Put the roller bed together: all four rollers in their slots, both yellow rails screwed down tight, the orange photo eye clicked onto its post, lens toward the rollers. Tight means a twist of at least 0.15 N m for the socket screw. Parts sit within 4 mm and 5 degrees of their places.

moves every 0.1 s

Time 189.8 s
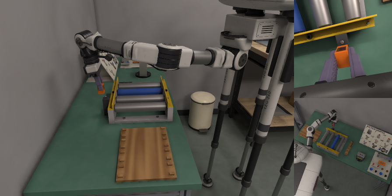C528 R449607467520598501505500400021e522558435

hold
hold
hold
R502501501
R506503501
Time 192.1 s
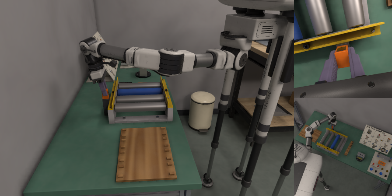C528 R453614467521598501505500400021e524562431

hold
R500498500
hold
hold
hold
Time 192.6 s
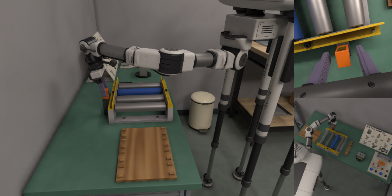C528 R453613467521598501506500400050e524562431

R500499500
R500494500
R500485500
R500471500
R500459500e503470507
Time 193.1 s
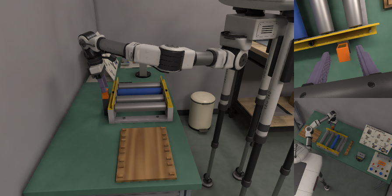C528 R453605467521598501506500400050e524559432

R500452501e503465510
R500453500
R501464500
R500477500
R500489500
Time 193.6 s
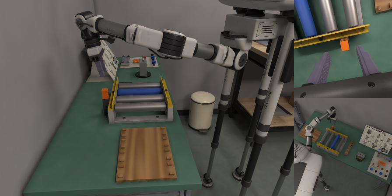C528 R453587467521598501506500400050e524547436

hold
hold
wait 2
R500507500500500500486
R500515500
R500528499
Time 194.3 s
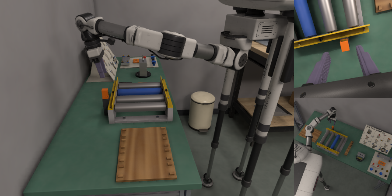C528 R453591467521598501506500400045e524547436

R500538499
R500543500
R500540501
R500533500
R500526499
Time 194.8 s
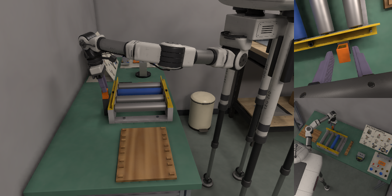C528 R453610467521598501506500400036e524556432

R500517500
R500511500
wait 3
R500500500500500500464
hold
hold
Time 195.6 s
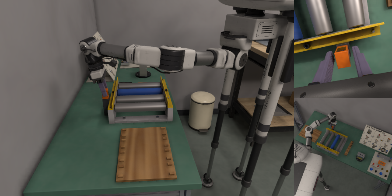C528 R453614467521598501506500400036e524559431

hold
hold
hold
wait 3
R500499500
hold
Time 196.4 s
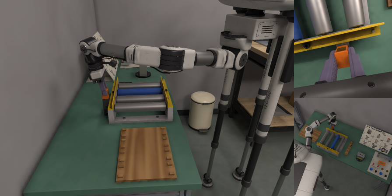C528 R453614467521598501506500400021e524559431

R500498500
hold
hold
hold
R500496500
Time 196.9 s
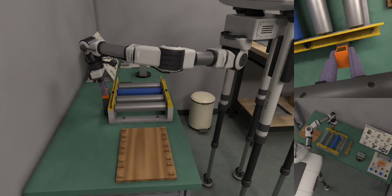C528 R453613467521598501506500400021e524559431

R500492501
R500495501
R500502500
R500508499
R500509500
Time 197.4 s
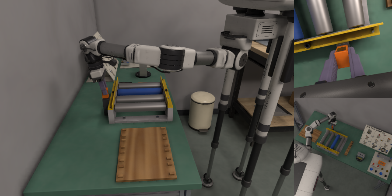C528 R453613467521598501506500400021e524558431

R500509500
R500508500
R500507500
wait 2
R500503500
R500499500
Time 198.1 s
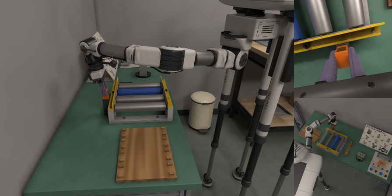C528 R453614467521598501506500400021e524559431

hold
hold
hold
R500500500500500500529
hold
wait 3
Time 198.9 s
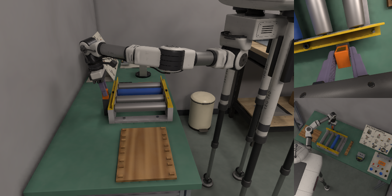C528 R453614467521598501506500400034e524559431

hold
R500494500
R500485500
R500471501
R500459501
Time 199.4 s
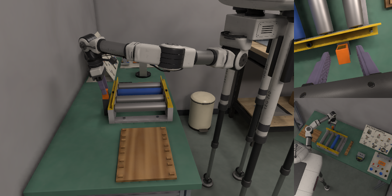C528 R453608467521598501506500400050e524557431

R500452500
R501453500
R501464500
R500477500
R500490500
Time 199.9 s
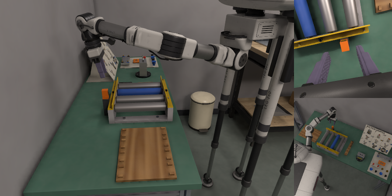C528 R453589467520598501506500400050e524547435

R500496500
hold
hold
hold
hold
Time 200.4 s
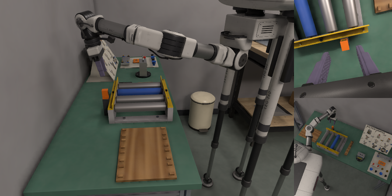C528 R453588467521598501506500400050e524547436

hold
hold
hold
hold
hold
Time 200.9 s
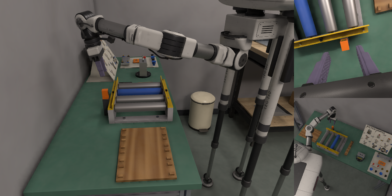C528 R453588467521598501506500400050e524547436

done
